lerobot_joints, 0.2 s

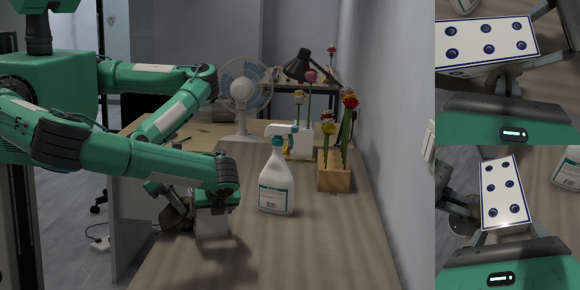R joints 92 38 -111 84 -38 62 -90, 599 -113 77, -30 64 -71, 90 43 1, 86. L joints 92 -1 -109 106 -126 90 121, 515 -101 68, 60 9 -79, 14 -99 -1, 9. Torso joints 585. Base. Camera 931 -1322 630, -24 93 -29, 97 26 1
{"right_j1.pos": 91.9, "right_j2.pos": 37.6, "right_j3.pos": -110.7, "right_j4.pos": 84.1, "right_j5.pos": -38.4, "right_j6.pos": 62.0, "right_j7.pos": -90.5, "right_grip.pos": 78, "left_j1.pos": 92.2, "left_j2.pos": -1.3, "left_j3.pos": -108.7, "left_j4.pos": 105.6, "left_j5.pos": -126.4, "left_j6.pos": 89.8, "left_j7.pos": 120.6, "left_grip.pos": 8, "t1.pos": 585.1, "forward.pos": 0.0, "left.pos": 0.0, "turn_left.pos": 0.0}

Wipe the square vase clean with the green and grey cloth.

{"right_j1.pos": 91.9, "right_j2.pos": 37.8, "right_j3.pos": -110.7, "right_j4.pos": 84.5, "right_j5.pos": -38.6, "right_j6.pos": 61.5, "right_j7.pos": -90.6, "right_grip.pos": 72, "left_j1.pos": 92.2, "left_j2.pos": 1.6, "left_j3.pos": -109.6, "left_j4.pos": 110.1, "left_j5.pos": -127.7, "left_j6.pos": 90.7, "left_j7.pos": 122.6, "left_grip.pos": 4, "t1.pos": 585.0, "forward.pos": 0.0, "left.pos": 0.2, "turn_left.pos": 0.0}
